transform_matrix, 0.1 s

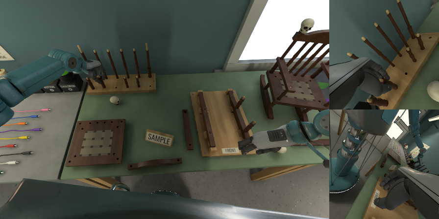R 327 -272 876, 1 1 -100, -2 100 1, 35, tips 15 22 125, 24 72 126, 7 71 126. L 620 385 848, 0 0 -100, -100 9 0, 10, tips 15 -35 124, 24 -60 125, 6 -60 125. Base. Camera 122 8 1399, 54 6 -84, 12 -99 0
right matrix: -1.000 -0.019 0.009 0.327 -0.019 1.000 0.013 -0.272 -0.010 0.012 -1.000 0.876; gripper: 0.035; thumb: 0.015 0.022 0.125; index: 0.024 0.072 0.126; middle: 0.007 0.071 0.126
left matrix: -0.092 -0.996 -0.001 0.620 -0.996 0.092 -0.001 0.385 0.001 0.001 -1.000 0.848; gripper: 0.010; thumb: 0.015 -0.035 0.124; index: 0.024 -0.060 0.125; middle: 0.006 -0.060 0.125
base: 0.000 0.000 0.000

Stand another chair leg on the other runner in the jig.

right matrix: -1.000 -0.019 0.010 0.327 -0.019 1.000 0.013 -0.272 -0.010 0.012 -1.000 0.876; thumb: 0.016 0.022 0.125; middle: 0.007 0.072 0.126
left matrix: -0.096 -0.995 -0.001 0.620 -0.995 0.096 0.003 0.382 -0.003 0.001 -1.000 0.869; gripper: 0.000; thumb: 0.015 -0.038 0.123; index: 0.023 -0.058 0.125; middle: 0.006 -0.058 0.125
